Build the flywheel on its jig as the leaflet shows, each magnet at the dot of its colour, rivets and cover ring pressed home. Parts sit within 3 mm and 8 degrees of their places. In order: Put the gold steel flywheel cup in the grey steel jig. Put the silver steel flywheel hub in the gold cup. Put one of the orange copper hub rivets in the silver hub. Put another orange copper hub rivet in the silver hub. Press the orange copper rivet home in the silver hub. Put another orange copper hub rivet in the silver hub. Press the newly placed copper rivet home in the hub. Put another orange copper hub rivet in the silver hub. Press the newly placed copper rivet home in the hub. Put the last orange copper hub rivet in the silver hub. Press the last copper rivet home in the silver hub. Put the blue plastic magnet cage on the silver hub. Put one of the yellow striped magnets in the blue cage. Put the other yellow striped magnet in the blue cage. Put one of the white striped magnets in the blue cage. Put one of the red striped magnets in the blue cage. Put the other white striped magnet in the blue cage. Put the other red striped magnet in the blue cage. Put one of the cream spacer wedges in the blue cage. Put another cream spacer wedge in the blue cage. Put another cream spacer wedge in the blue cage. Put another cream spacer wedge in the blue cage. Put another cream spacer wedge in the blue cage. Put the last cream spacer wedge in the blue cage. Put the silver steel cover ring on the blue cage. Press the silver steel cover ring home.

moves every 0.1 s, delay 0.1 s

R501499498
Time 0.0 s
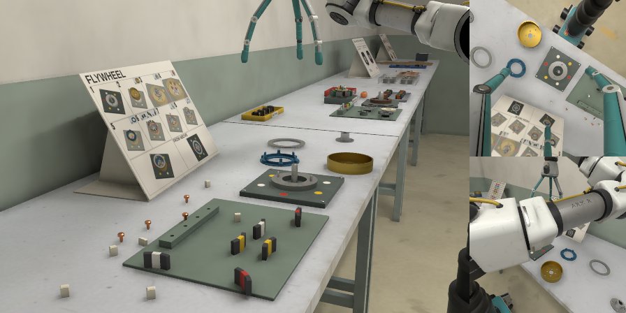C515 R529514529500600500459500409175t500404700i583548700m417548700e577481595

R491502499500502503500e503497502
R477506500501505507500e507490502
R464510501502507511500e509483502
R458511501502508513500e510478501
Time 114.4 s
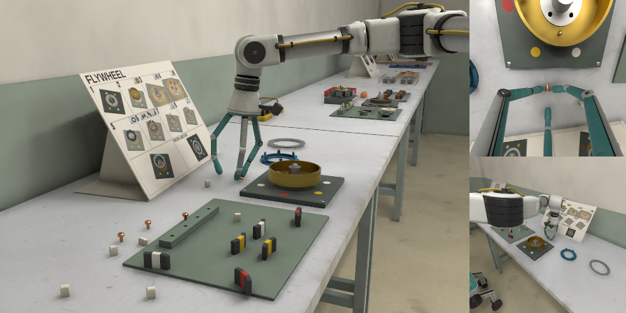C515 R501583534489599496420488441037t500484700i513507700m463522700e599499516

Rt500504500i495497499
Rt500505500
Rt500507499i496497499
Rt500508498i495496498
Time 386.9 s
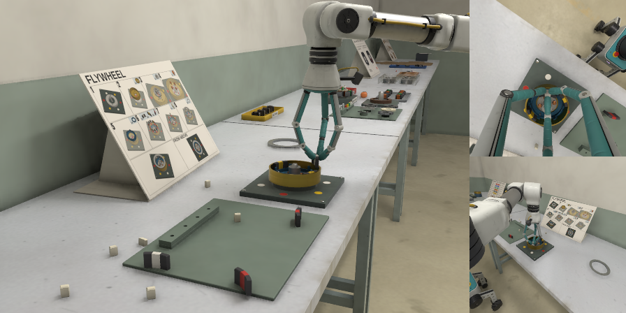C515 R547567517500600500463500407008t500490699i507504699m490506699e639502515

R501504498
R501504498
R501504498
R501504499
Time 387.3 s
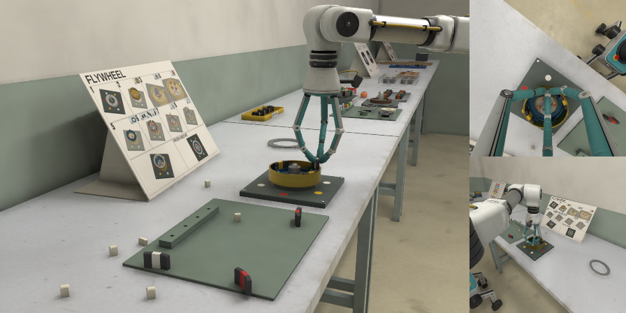C515 R547569517500600500467500406008t500490699i507504699m490506699e639502515

R500504499
hold
R500500498
hold
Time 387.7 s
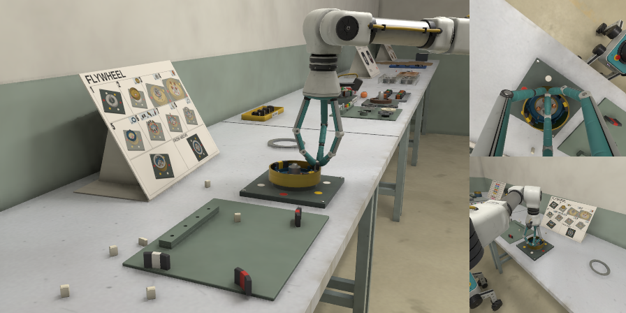C515 R547570517500600500467500406008t500490699i507504699m490506699e639503515

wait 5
R500499500
hold
hold
hold
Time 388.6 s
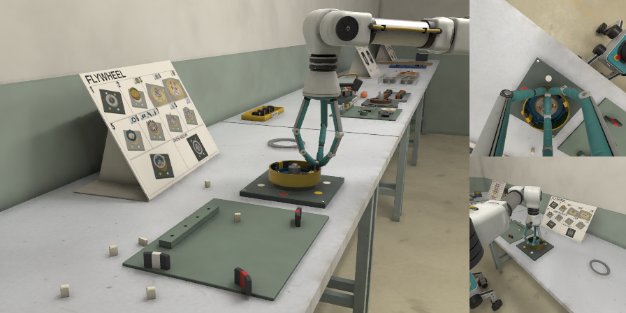C515 R547570517500600500467500406008t500490699i507504699m490506699e639503515

Rt500501500i498501500m505497499
Ri499500500m502499500
Rt500499500i501500500m499500500
Rt500498500i501501500m499500500
Rt500497500i502502500m499501499
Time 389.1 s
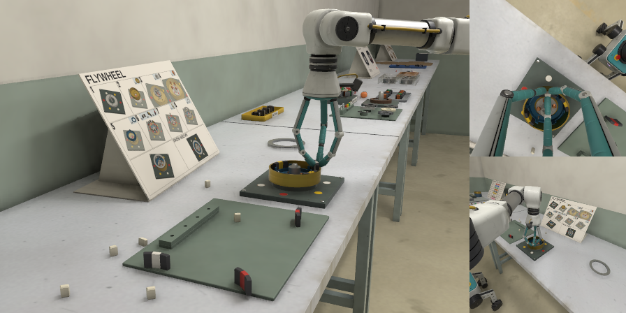C515 R547571517500600500467500406009t500490699i508504699m489506700e639503515

Rt500497500i502502500m498501499
Rt500494500i507504500m495503500
Rt500493500i508504500m495503500
hold
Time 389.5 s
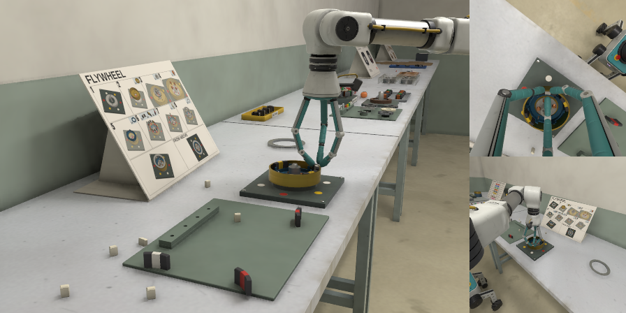C515 R547571517500600500467500406014t500486699i510506699m487507699e639503515

Rm498501500
hold
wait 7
R500493498
R500489497
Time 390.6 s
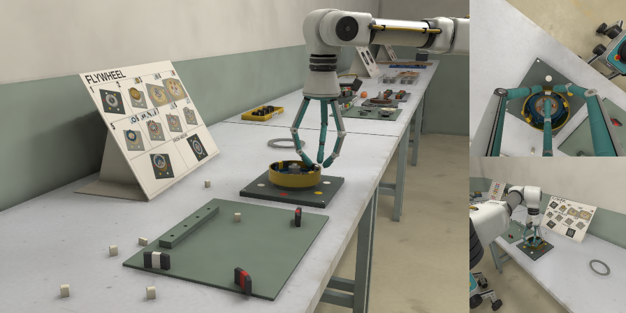C515 R547571517500600500467500406028t500480699i517510699m482510699e639503515

R498486493500504500500
R496488488500508500500
R495491482500512500500
R494494479500514500500
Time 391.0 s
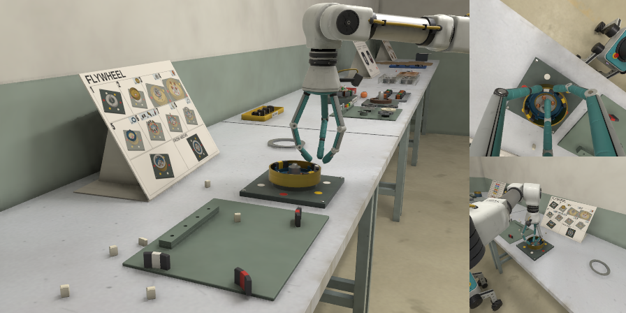C515 R546567516500600500464500407028t500480699i517510699m482510699e638502515

R493496477500516500500
R492497476500517500500
R491498475499518500500e490499502
R491499474499519500500
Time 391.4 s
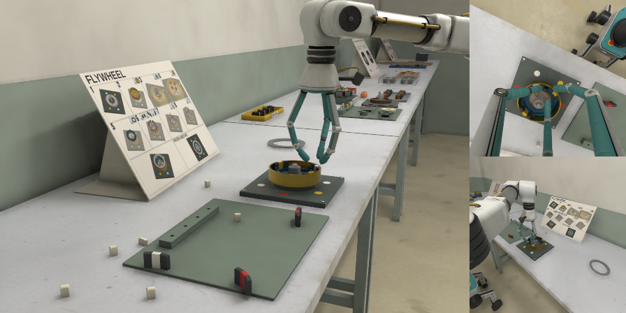C515 R544566509500600500448500415028t500480699i517510699m482510699e635503516

R491499472500520500500
R491499471500521500500
R490499471500521500500
R490498470499522500500
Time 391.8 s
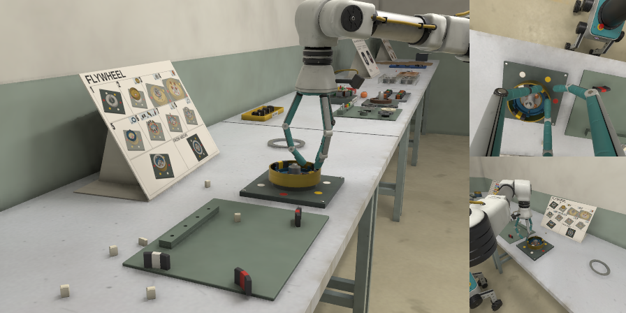C515 R541566500500600500430500429028t500480699i517510699m482510699e631503516

R490498470500522500500
R490498469500522500500
R491499469500522500500
R491499469499522500500e483500502
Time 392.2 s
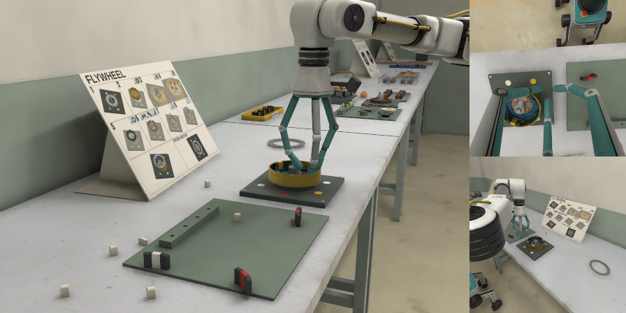C515 R538566491500600500416500446028t500480699i517510699m482510699e624504517

R491499470499522500500
R490498471500521500500
R491497471500520500500
R491498472500520500500
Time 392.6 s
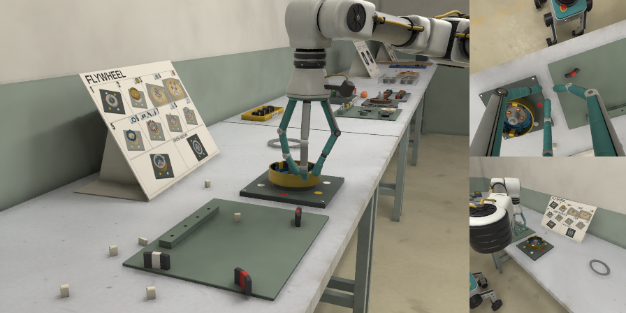C515 R534566480500600500404500473028t500480699i517510699m482510699e617505518

R492501473499519500500
R492504474500519500500
R492509475500517500500
R493514476500516500500
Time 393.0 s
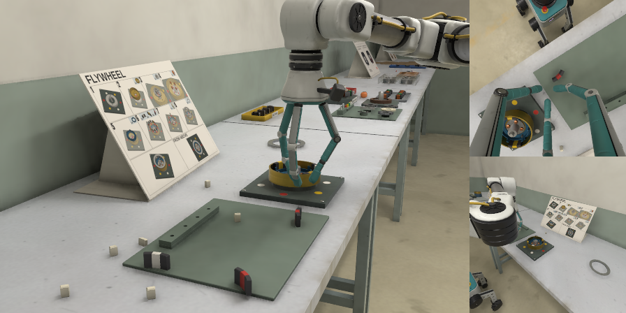C515 R531566471500600499400500495028t500480699i517510699m482510699e609506517

R493519479499515500500
R494522481499513501500
R496516487500509501500
hold
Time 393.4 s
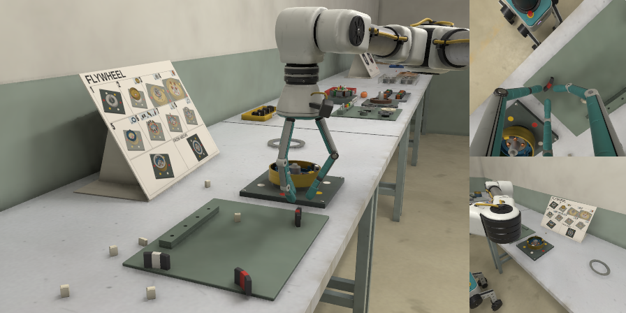C515 R529572464500600499401500514028t500480699i517510699m482510699e603509517

R500501497
hold
hold
hold
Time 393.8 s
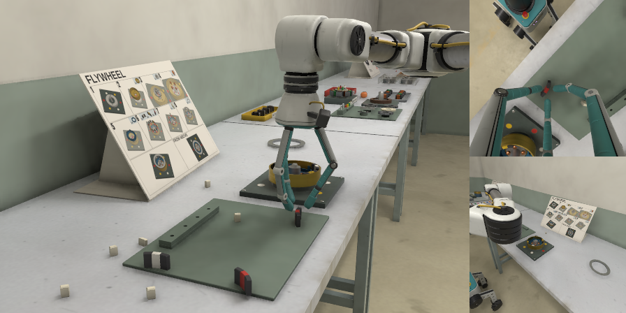C515 R528575463500600499402500517028t500480699i517510699m482510699e602510516

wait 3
R500502499500500499500
R500504499
R500507499
R500507499
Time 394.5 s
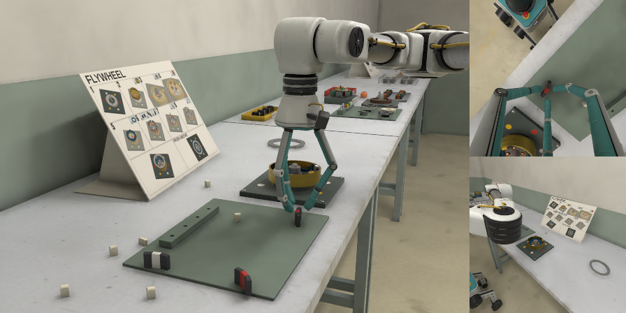C515 R528576463500600499402500517028t500480699i517510699m482510699e602510516

R501507499
R501506498
hold
hold
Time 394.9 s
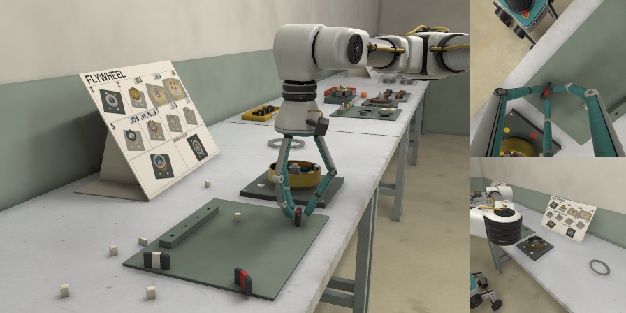C515 R528578463500600499402501517028t500480699i517510699m482510699e602512516

R500499499
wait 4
Rt500505500i496498500m504498500
Rt500510500i491495500m509495500
R500499499t500510500m509495500
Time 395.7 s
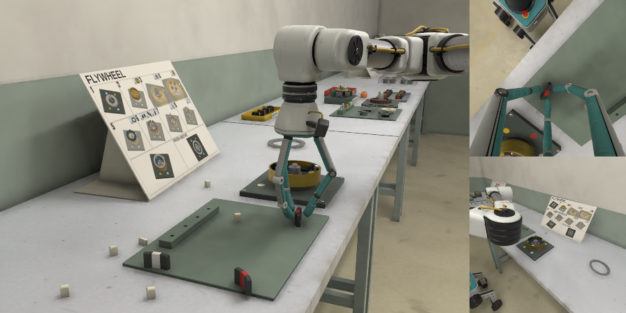C515 R528579463500600499402501517023t500483699i515509699m484509699e602512516

Rt500503499i495497499m504498499
Rt500504499i494496498m506497498
Rt500506498i493496498m506496498
R501499499i495497499
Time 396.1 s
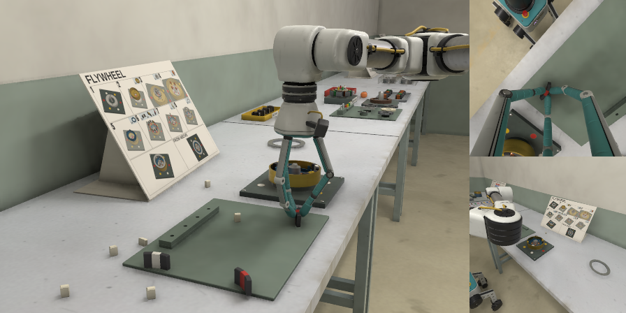C515 R528579463500600499402501517008t500489699i508505699m491506698e602512516

Ri496496498m502496499
hold
hold
Ri497495499
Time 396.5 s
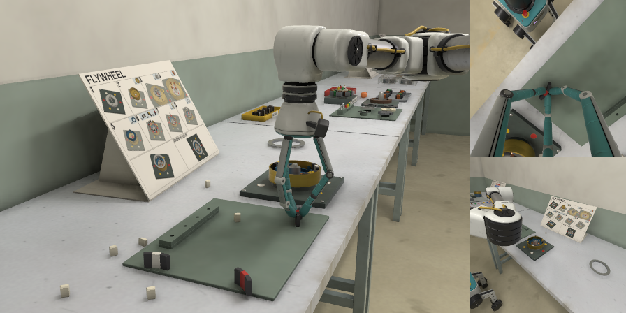C515 R528579463500600499401500517007t500489699i508505699m492505698e602512516

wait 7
R500498499
R500496499i498494498m501496499
R500495499
R500493498
R501490498
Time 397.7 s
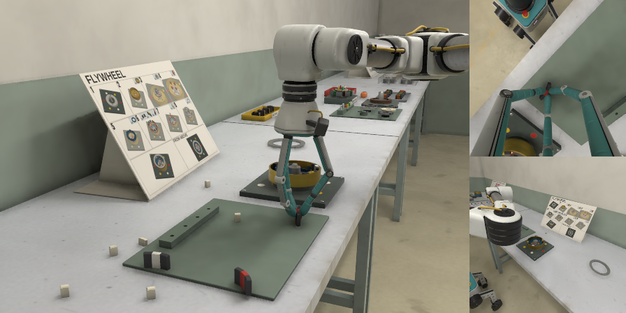C515 R528578463500600499402500517007t500489699i508504699m492505698e602512516

R501486498
R501484499
R500484499
R500488499
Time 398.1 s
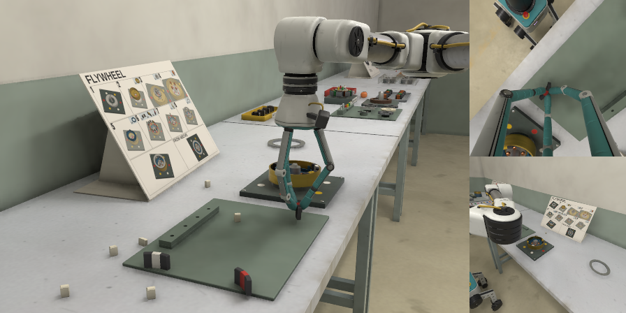C515 R528575463500600499401500517007t500489699i508504699m492505698e602510516

hold
hold
hold
hold
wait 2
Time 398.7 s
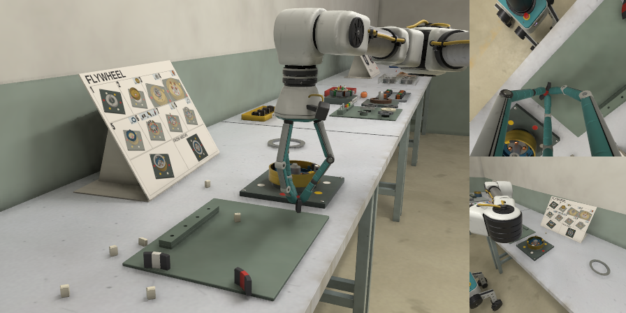C515 R528572463500600499402500517007t500489699i508504699m492505698e602509516

R501493503500496500500
R501488508501491500500e508492501
R501484513501487500500
R501483514500484500500
R501485516500483500500
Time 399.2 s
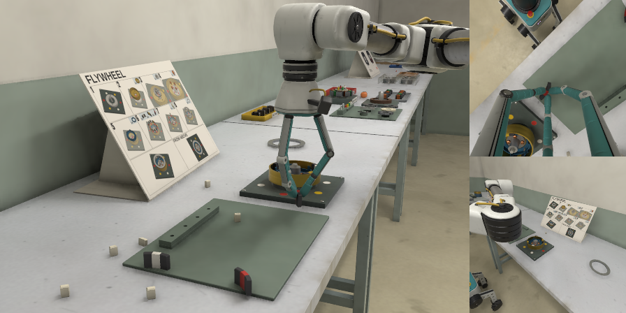C515 R528570465500600500401500511007t500489699i508504699m492505698e603507516

R500487517500481500500
R501490519501480500500
R501492520501480500500
R501495521501479500500
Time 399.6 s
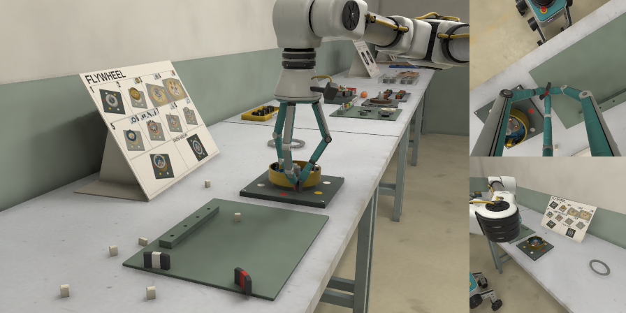C515 R528565472500600500401500488007t500489699i508504699m492505698e606505517

R501497521500478501500
R501499522500477500500
R501499522500477500500
R501499522501477500500m500496499
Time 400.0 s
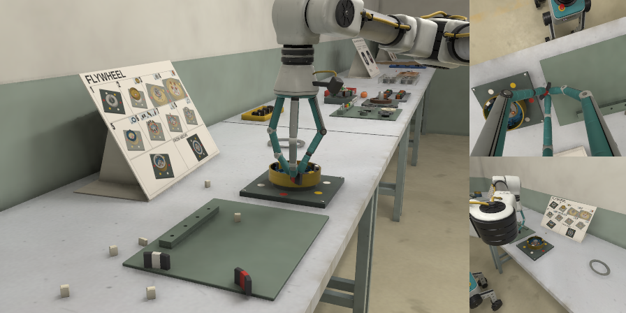C515 R528564479500600500407500463007t500489699i508504699m492505698e611505517

R501499522501477501500
R501500521501477501500
R500500521501477500500
R500501521501478500500
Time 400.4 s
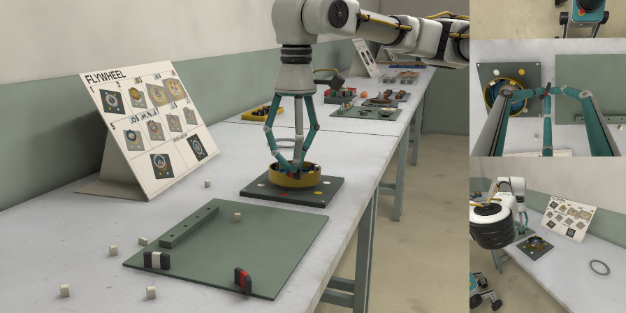C515 R529564487500600500420500440007t500489699i508504699m492504698e614505517

R500501520501479500500
R501502520501480500500
R501502519501480500500
R501501518501481500500
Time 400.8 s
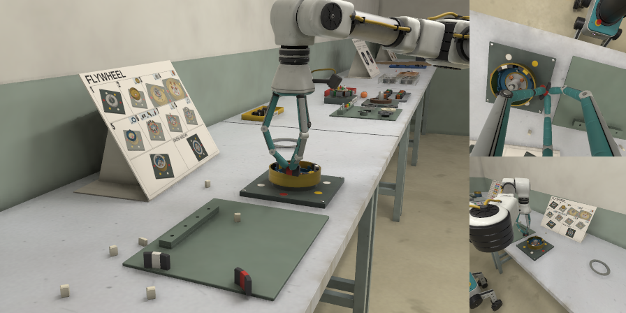C515 R528565494500600500436500423007t500489699i508504699m492504698e617505517

R501501516501482500500e508497500
R501501514501484501500
R501501512500486500500
R501500508500491500500
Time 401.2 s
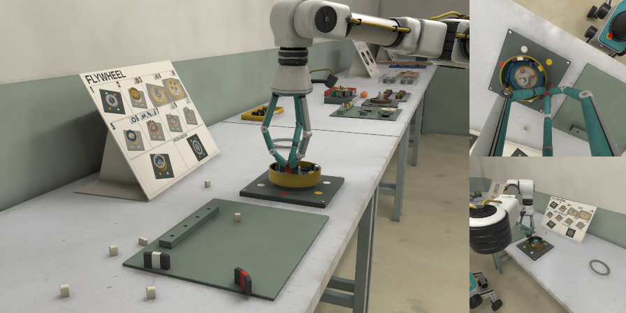C515 R529566501499600501456501410007t500489699i508504699m492504698e619505517

hold
hold
hold
hold
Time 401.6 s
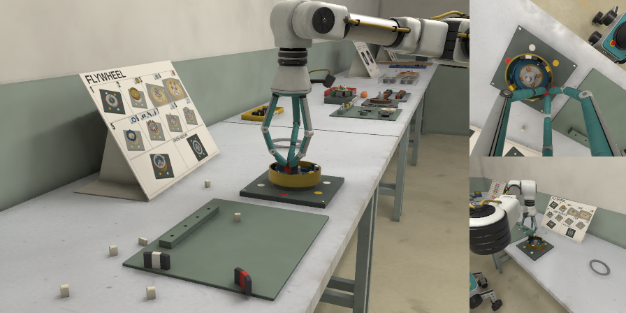C515 R529567503499600501464501407007t500489699i508504699m492504698e619505517

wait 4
R500500498
R500502498
R500503498
R500503499
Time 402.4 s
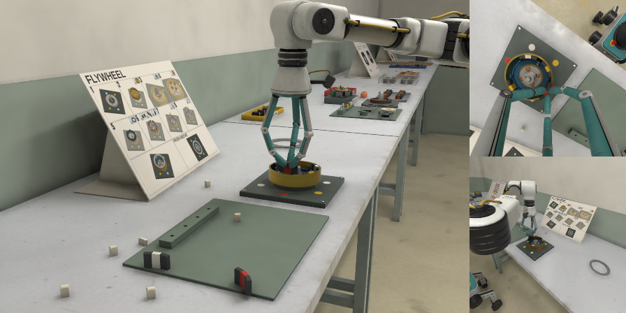C515 R529567503499600501463501407007t500489699i508504699m492504698e619505517

R500503499
R500503499
R500503499
R500503499
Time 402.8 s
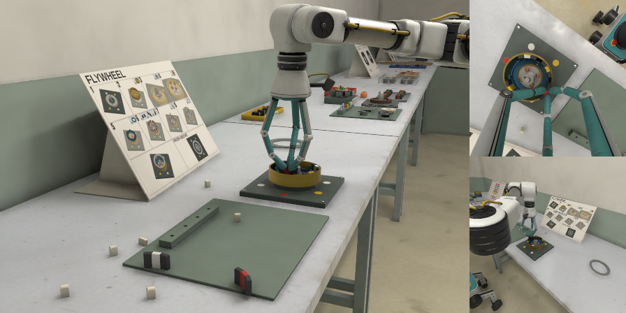C515 R528569503499600501463501407007t500489699i508504699m492504698e619505517

R501503498
R501503498
R501502498
hold
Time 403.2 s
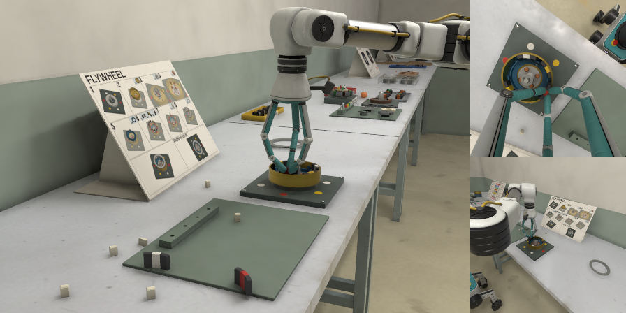C515 R528570503499600501463501407007t500489699i508504699m492504698e619506517

hold
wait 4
Rt500503499i499498499m500498500
Rt500501500i500500501m500500501
Rt500499500i501500500m499501500
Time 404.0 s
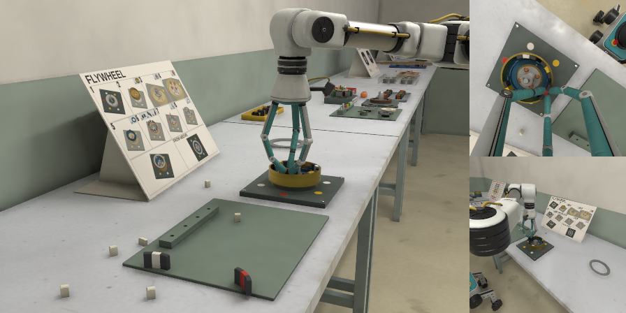C515 R529571503499600501463501407008t500488699i508504699m492504698e619506517

Rt500498500i502500500m498501500
Rt500498499i502501499m497501499
Rt500497500i503501500m497501500
Rt500494500i507504500m494503500
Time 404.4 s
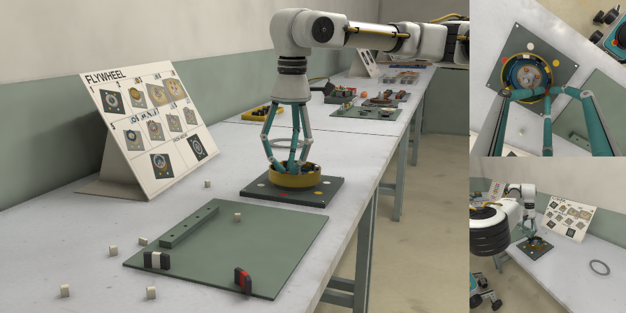C515 R529571503499600501463501407013t500486699i510506699m489506698e619506517

Ri507504501m494503501
Rm495503500
Rt500499500m498502500
Rm499501500
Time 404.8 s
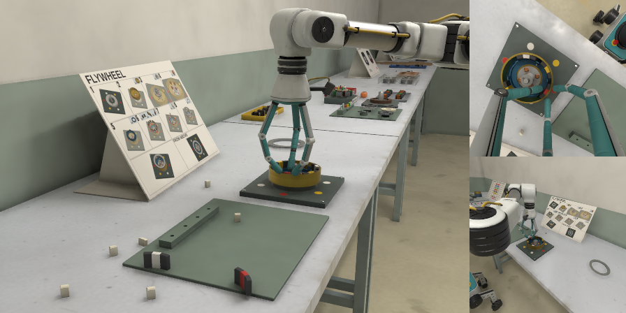C515 R529571503499600501463501407027t500480699i517510700m483510699e619506517

hold
hold
hold
Rm500500501
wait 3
R500494499
R499490497
R493486489500503500500
R486486478500506500500
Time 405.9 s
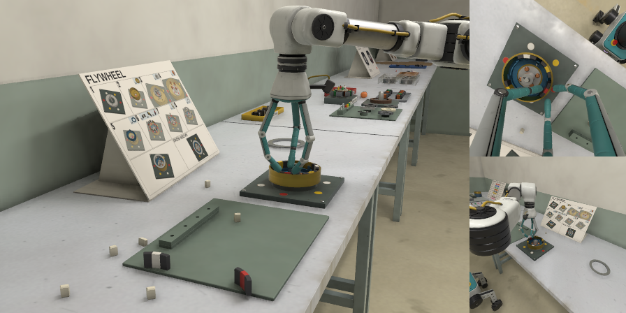C515 R528569503499600501463501407027t500480699i517510700m483510700e619506517

R479489469500510500500
R474493463500512500500
R472496458500513500500e462502498
R470497455500514500500
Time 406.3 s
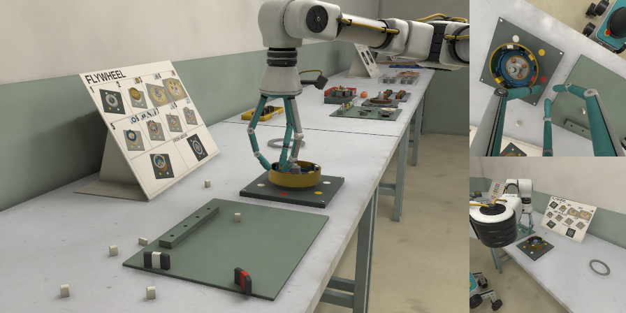C515 R522566495499600501455500411027t500480699i517510700m483510700e611506517

R469497452499515500500
R468498451499515500500
R466498449499516500500
R464498448500516501500
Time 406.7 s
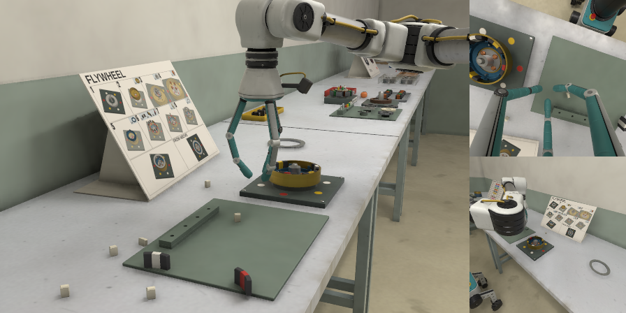C515 R511566477500600500439500421027t500480699i517510700m483510700e595507515

R463498447500517501500e448501482
R463498446500517501500
R463498446499517500500
R463499446499517500500
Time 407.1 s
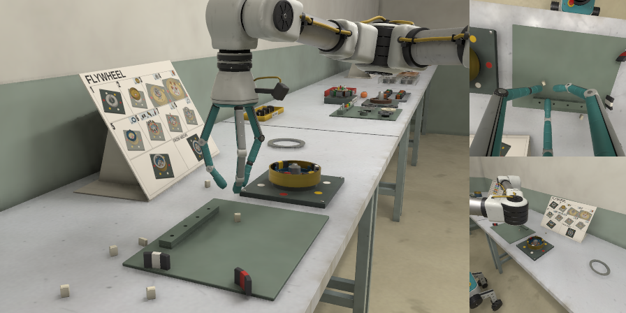C515 R500565462500600500426500433027t500480699i517510700m483510700e577507509

R464499447499517500500
R465499448500516501500
R466498451500515501500
R467499453500515501500e461498468
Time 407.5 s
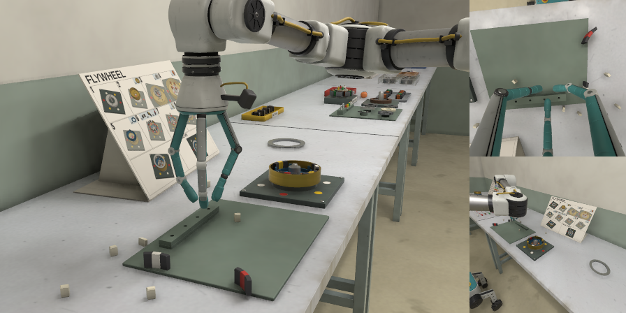C515 R486565442500600500413500451027t500480699i517510700m483510700e559508499

R470501456500514500500
R473505459500513500500
R476518462499512500500
R478529467499510501500
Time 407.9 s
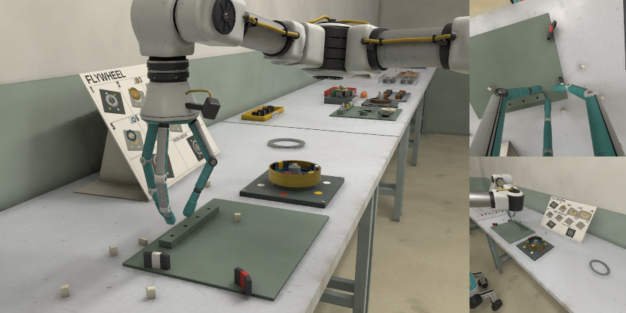C515 R476566429501600500407501464027t500480699i517510700m483510700e546508487

R486527478500507501500
hold
R499503496
hold
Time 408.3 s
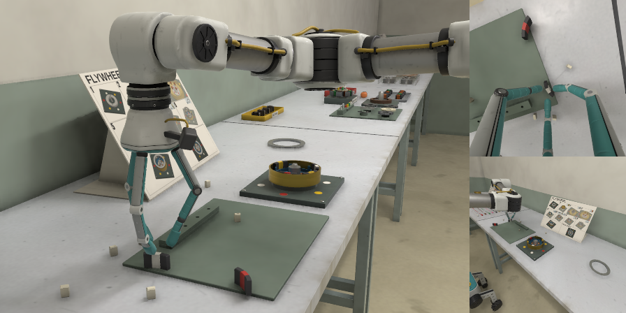C515 R471574420500600500404500473027t500480699i517510700m483510700e540512480

hold
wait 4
R500502500500498500500
R500505501500497500500
R500507501500497500500
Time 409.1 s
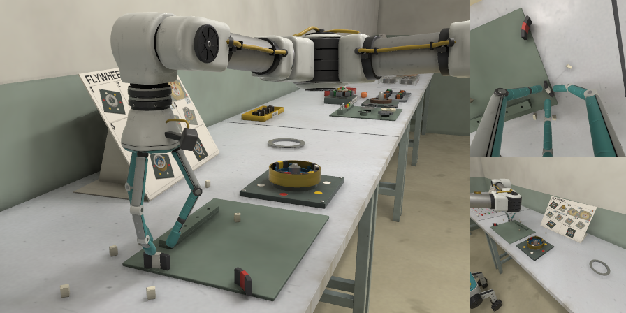C515 R470574420500600499404500472027t500480699i517510700m483510700e540512480

R501508500
R501508499
R501508499
hold
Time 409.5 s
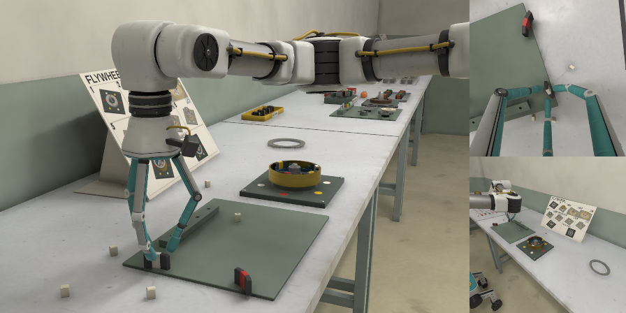C515 R470577421500600499405500470027t500480699i517510700m483510700e541514480

hold
hold
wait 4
Rt500505500i495497500m506497500
Rt500510500i490495500m510494500
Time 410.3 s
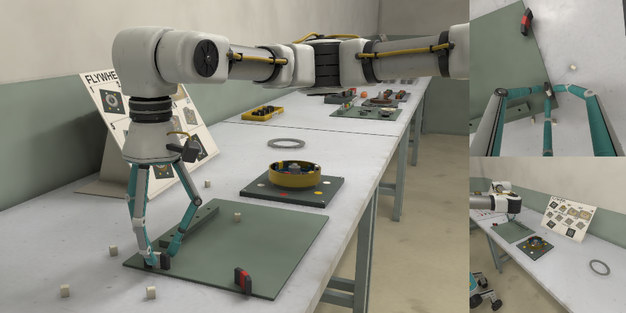C515 R470579421500600499405500470027t500480699i517510700m483510700e541515480

R501500498t500503499i495498498m505497498
Rt500505498i492496497m508496497
Rt500503501i499500500m501500500
R500499499t500502501i502501501m498501501
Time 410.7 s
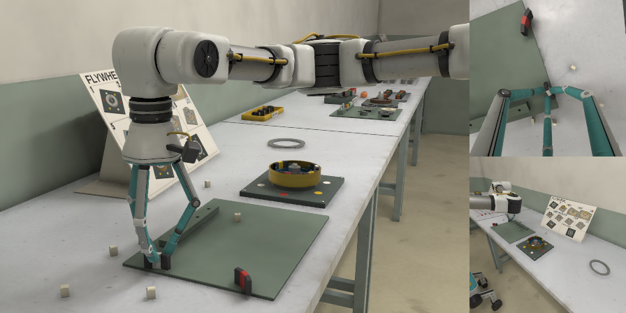C515 R471579421500600499405500470012t500487698i510506698m490505698e541515480

Rt500499500i498499499m502499499
R500499499t500500498i493496497m506497497
Rt500503498i493496498m507496498
Rt500503499i495497499m505498499
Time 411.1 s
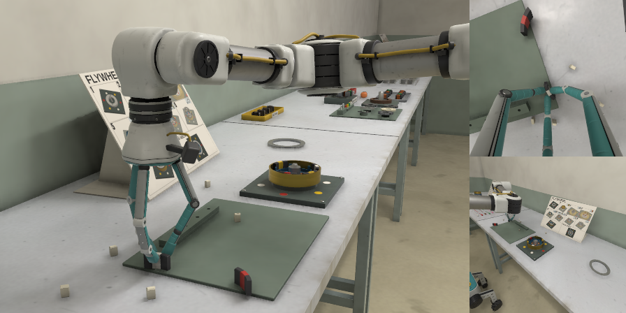C515 R470579421500600499405500470011t500488699i510506699m491505699e541515480

Rt500503500
Ri494497499
hold
hold
Rm505499499
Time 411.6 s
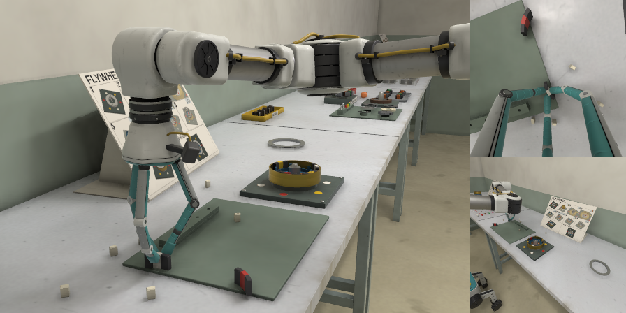C515 R470579421500600499405500470008t500489699i510505700m492504699e541515480

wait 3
R501498499
R501496499i493497497m506499498
R501495499
R501494499
R501491499
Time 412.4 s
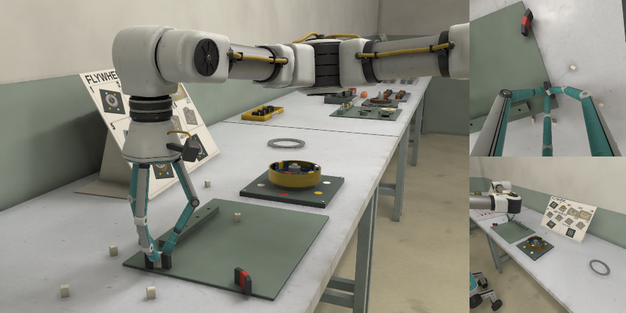C515 R471578421500600499405500470008t500489699i509505699m492504699e541514480

R501487499
R500483498
R501482499500499500500
R504478506500495500500
